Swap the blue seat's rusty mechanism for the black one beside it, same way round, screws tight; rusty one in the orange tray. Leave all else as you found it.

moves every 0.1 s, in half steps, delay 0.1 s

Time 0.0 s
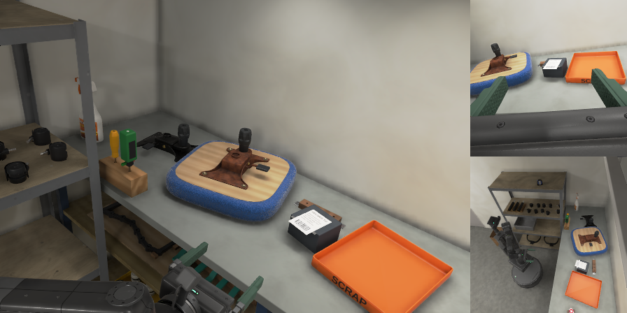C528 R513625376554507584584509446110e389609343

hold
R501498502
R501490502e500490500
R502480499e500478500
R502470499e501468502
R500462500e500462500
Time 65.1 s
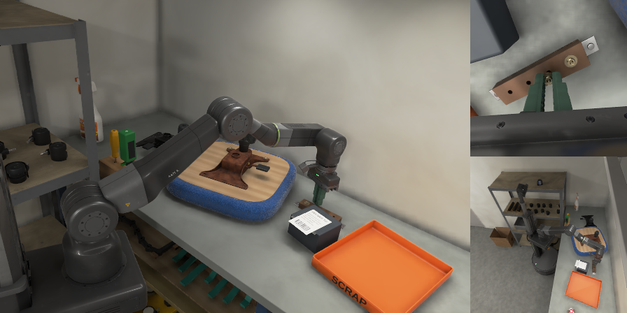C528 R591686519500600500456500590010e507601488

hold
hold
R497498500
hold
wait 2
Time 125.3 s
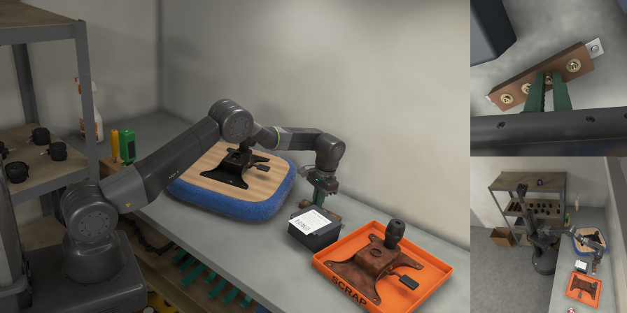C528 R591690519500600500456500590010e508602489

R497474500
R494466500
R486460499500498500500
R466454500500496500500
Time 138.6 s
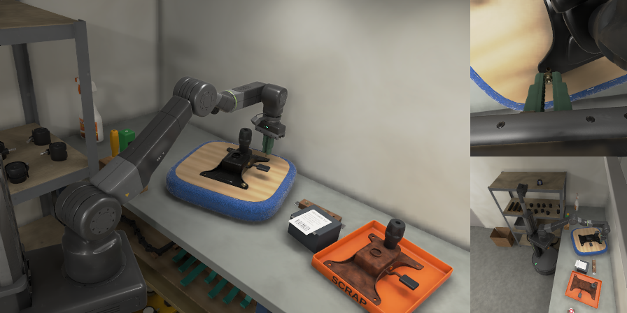C528 R549670576500600500428500569009e481597514

R499510496
R499516496
R497518497
R499514498
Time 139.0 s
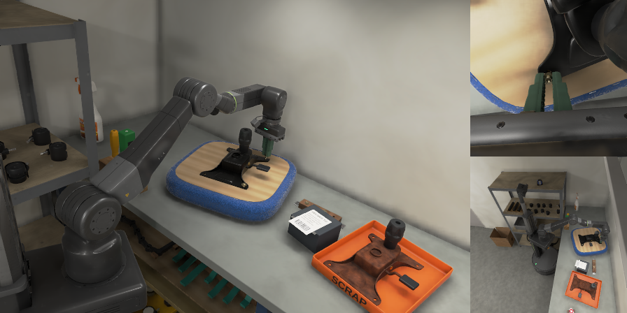C528 R549673576500600500428500569009e482597514

R499508498
R500504497
hold
hold
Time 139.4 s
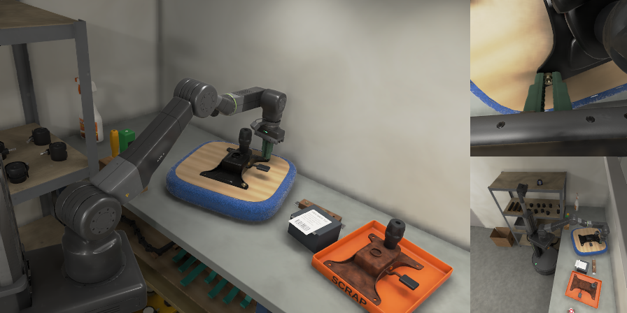C528 R549675576500600500428500569009e482598514

R497498497
hold
hold
R500500497
R500502497500500500506
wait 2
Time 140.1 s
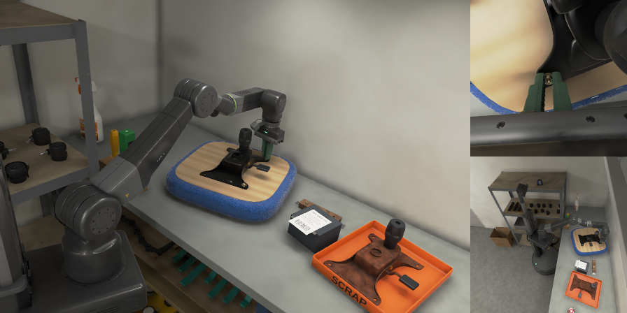C528 R549676576500600500428500569009e482598515

hold
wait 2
R497498497
hold
hold
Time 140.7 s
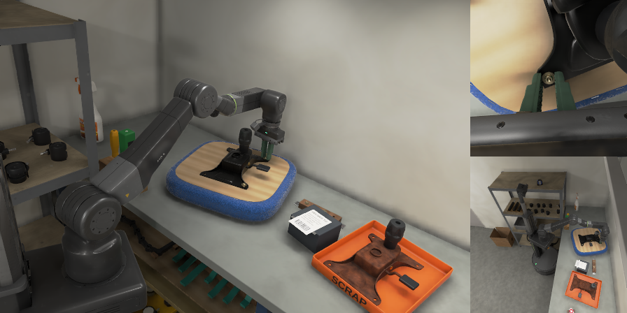C528 R549676576500600500428500569015e482598515

hold
R499492496
R499482496
R502466493
R508454488500502500500
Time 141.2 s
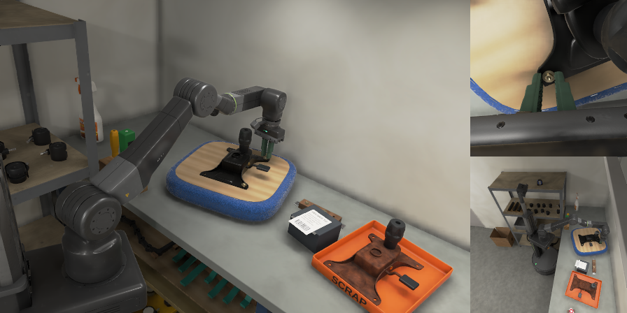C528 R549674576500600500428500569015e482597514

R521456472500504500500
R532468454500506500500
R547490434500510500500
R558508423500512500500
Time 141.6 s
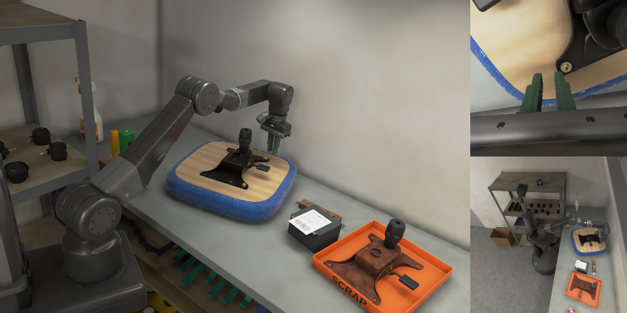C528 R555666569500600500430500572015e483594511

R564518415500514500500
R564520415500514500500
R564520415500514500500
R564520415502512499500
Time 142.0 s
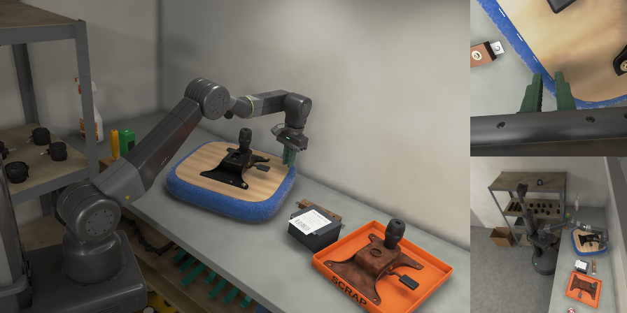C528 R568670551500600500438500579015e491593503

R564520415500512500500
R562522416500514500500
R562524416499514498500
R562522416499512498500
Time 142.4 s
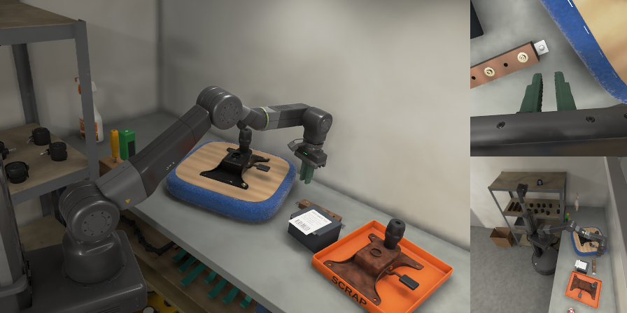C528 R583676533500600500446500584015e500596495

R559524421500512500500
R553528429500512500500
R540528445500508500500
R526528462499506498500
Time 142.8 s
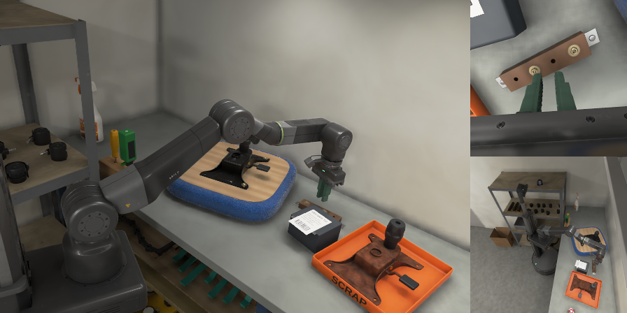C528 R595681517499600500454500589015e509603488

R512522480
R502514493
R499506498502500499500
hold
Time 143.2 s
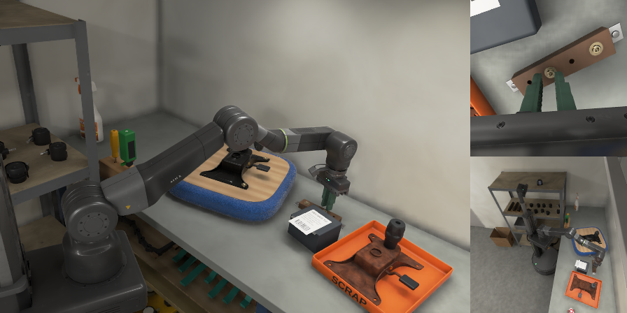C528 R598686513500600499456500590015e512606486

hold
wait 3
R496498501
hold
hold
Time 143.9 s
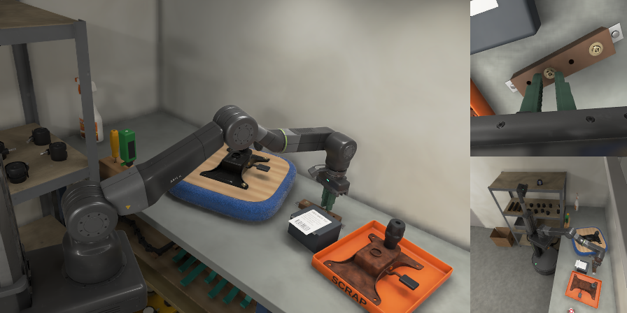C528 R598686513500600500456500590015e512606486

R497498500
hold
R497500500
R497504500
R498508501
R498514501
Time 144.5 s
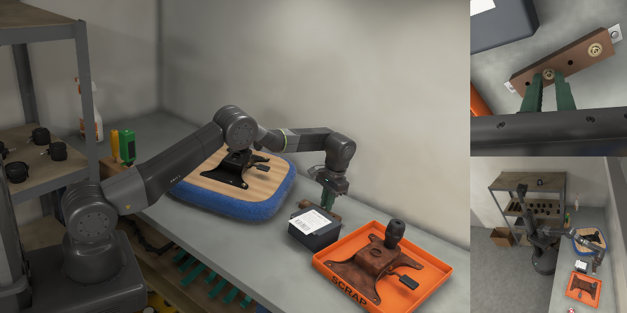C528 R598687513500600500456500590015e511606486

R497516500
R497514500
R499508498
R499504498
